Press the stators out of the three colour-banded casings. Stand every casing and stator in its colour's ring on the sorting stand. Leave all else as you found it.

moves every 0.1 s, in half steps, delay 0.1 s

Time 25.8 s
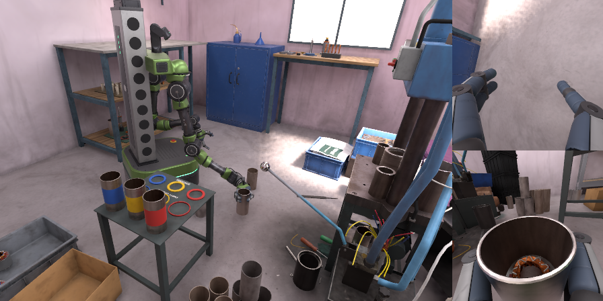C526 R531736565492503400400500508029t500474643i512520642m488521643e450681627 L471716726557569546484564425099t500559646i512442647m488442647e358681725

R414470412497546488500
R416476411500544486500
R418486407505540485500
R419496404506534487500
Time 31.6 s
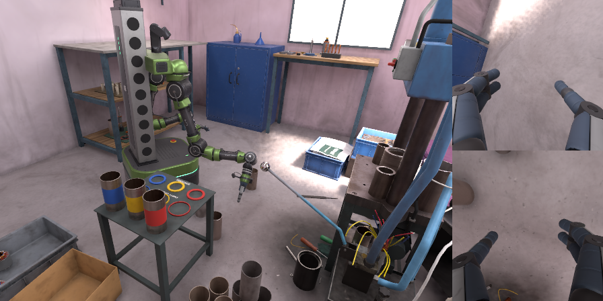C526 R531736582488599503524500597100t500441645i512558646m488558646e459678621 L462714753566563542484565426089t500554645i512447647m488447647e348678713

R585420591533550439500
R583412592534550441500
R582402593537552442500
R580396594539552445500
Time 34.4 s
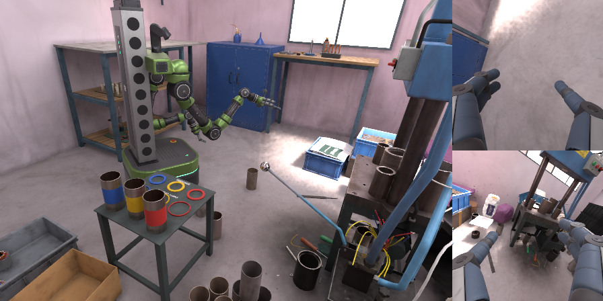C526 R583619669575507435444454431100t500441645i512558646m488558646e478665659 L462714753566563542484565426089t500554645i512447647m488447647e348678713

R498490504
hold
hold
R499498498
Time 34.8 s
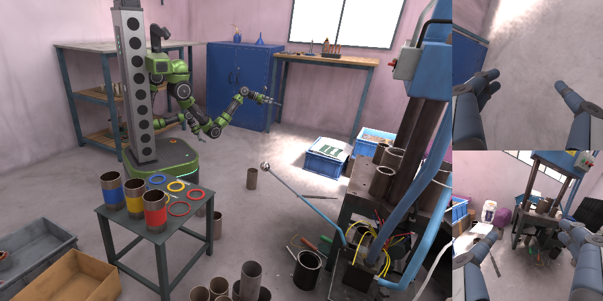C526 R583616671573506432439460431100t500441645i512558646m488558646e479664661 L462714753566563542484565426089t500554645i512447647m488447647e348678713

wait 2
R498500497
hold
R498498497
hold
R499498498
hold
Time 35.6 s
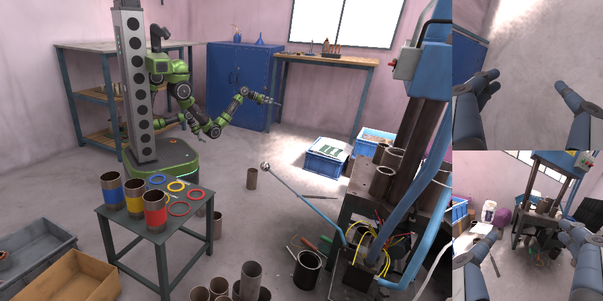C526 R583616671573506432439460431100t500441645i512558646m488558646e479664661 L462714753566563542484565426089t500554645i512447647m488447647e348678713

hold
B500500498
B500500494
B500500487
B500500480
B500500473
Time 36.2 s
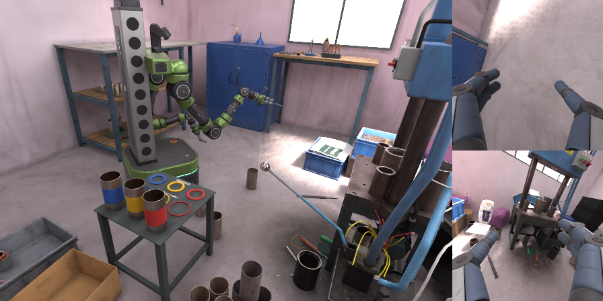C526 R583616666571506430438460433100t500441645i512558646m488558646e479664659 L464714751567563540483565426089t500554645i512447647m488447647e348678714

B500500466
B500500460
B500500453
B500500447
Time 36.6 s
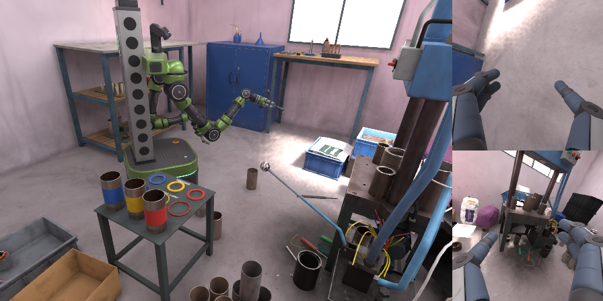C526 R582616645564506423431460440100t500441645i512558646m488558646e477664650 L472714742571563533475565429089t500554645i512447647m488447647e353678717

B500500442
B500500437
B500500432
B500500428
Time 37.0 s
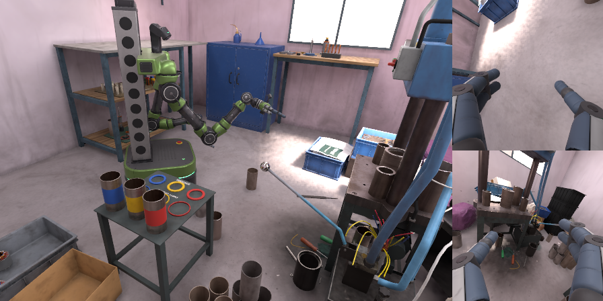C526 R575616612550506413421460453100t500441645i512558646m488558646e474664635 L485714726575563520463565434089t500554645i512447647m488447647e362678722

B500500424
B500500421
B500500418
B500499416
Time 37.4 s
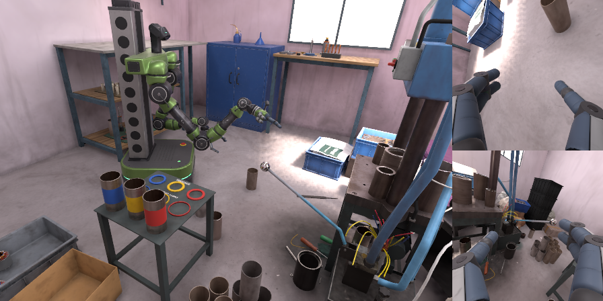C526 R559616571529506404413460471100t500441645i512558646m488558646e465664617 L496714702578563503449565444089t500554645i512447647m488447647e375678726

B500499413
B500500412
B500500412
B500500413
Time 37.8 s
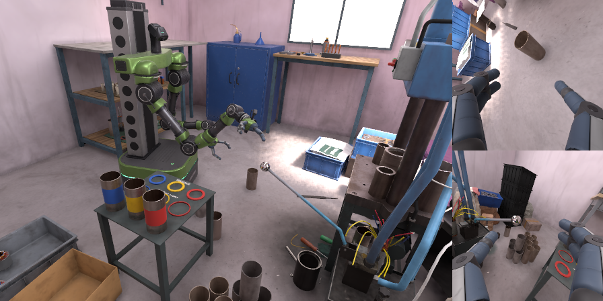C526 R529616530504506400408460494100t500441645i512558646m488558646e450664598 L501714673576563483437565459089t500554645i512447647m488447647e391678726

B500500413
B500500414
B500500416
B500500419
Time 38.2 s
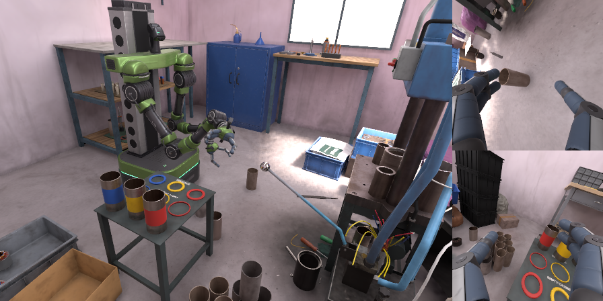C526 R491616498479506402410460517100t500441645i512558646m488558646e432664584 L500714644569563464428565476089t500554645i512447647m488447647e406678723

B500500421
R498498501 B500500424
B500500428
B500500433
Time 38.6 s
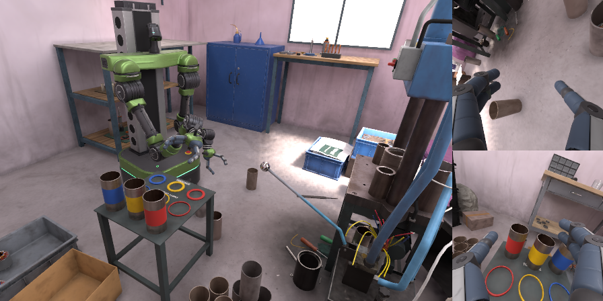C526 R450616479457506410416460537100t500441645i512558646m488558646e412664576 L492714619559563450425565493089t500554645i512447647m488447647e419678717

B500500438
B500500444
B500500449
B500500455
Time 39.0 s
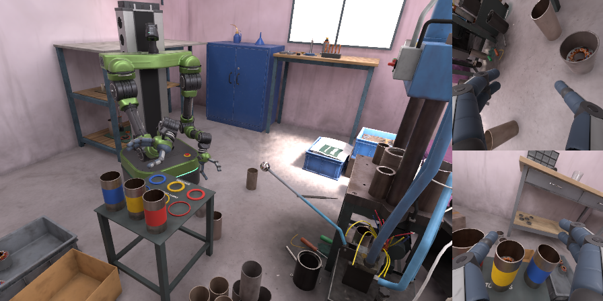C526 R416616471442506419424460551100t500441645i512558646m488558646e395664573 L482714601550563440425565506089t500554645i512447647m488447647e428678710

B500500461
B500500467
B500500474
B500500481
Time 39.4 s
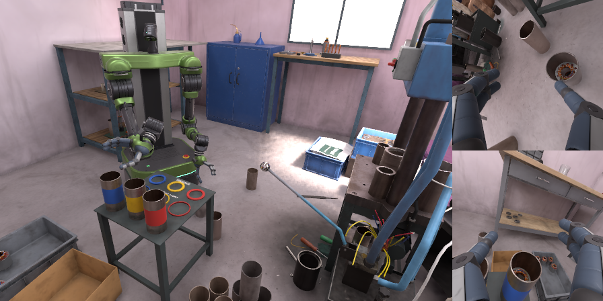C526 R397616469434506425430460559100t500441645i512558646m488558646e384664572 L475714592543563435426565514089t500554645i512447647m488447647e433678705

B500500489
B500500495
hold
hold
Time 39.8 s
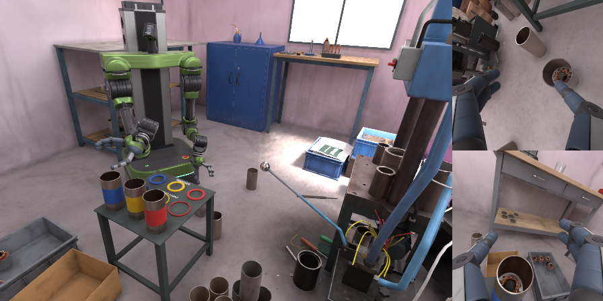C526 R389616468431506428432460562100t500441645i512558646m488558646e380664573 L472714588541563434426565517089t500554645i512447647m488447647e434678703

L514512510507512496500
L530526521514526492500
L554546534524544485500
L573562542531558481500
L587572545537566479500
